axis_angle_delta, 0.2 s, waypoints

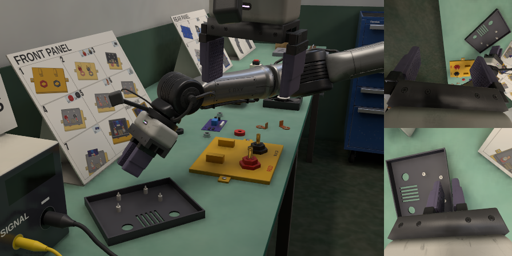R 754 -112 62, 55 34 -77, 53 -85 0, 18. L 547 114 294, 1 -5 -100, 87 -49 4, 94. Camera 585 619 410, 6 -94 -34, -100 -7 0

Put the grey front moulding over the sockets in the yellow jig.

right position: 0.5 0.3 -0.8; rotation: -0.52 0.65 -0.56 0.1; gripper: 1.5
left position: 0.0 0.0 0.0; rotation: -0.04 0.11 0.99 0.1
